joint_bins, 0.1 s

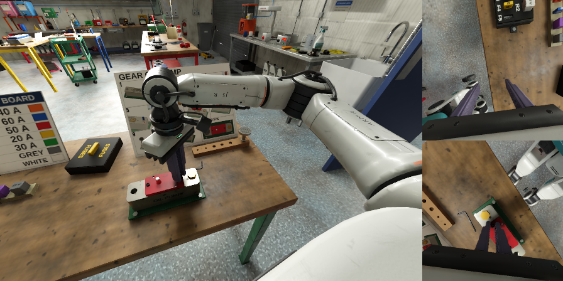R joints 91 28 -84 100 -88 96 -143, 441 -92 86, 0 0 -100, -58 82 1, 14. L joints 112 65 -101 117 -78 94 -49, 390 293 121, 0 0 -100, 98 -18 0, 74. Torso joints 330. Base. Camera 145 -40 459, 67 -36 -65, -47 -88 0

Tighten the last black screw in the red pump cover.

128 128 128 128 128 128 128 4 128 128 128 128 128 128 128 147 128 128 128 128
